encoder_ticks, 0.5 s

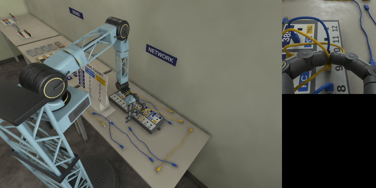R joints 8 76 1 105 105 -60 92, 495 -287 89, -33 -79 -51, -92 40 -1, 1, tips 0 -14 159, 30 124 157, 0 10 161, -30 125 157. Torso joints 772. Base. Camera -250 -558 1050, 68 26 -69, 41 -91 6
2137,2912,2054,3240,3239,1370,3092,1,0,-14,159,30,124,157,0,10,161,-30,125,157,772,0,0,2048

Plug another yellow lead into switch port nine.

2138,2912,2054,3240,3239,1370,3092,0,0,-1,151,30,115,165,0,-11,148,-30,116,164,772,0,0,2048
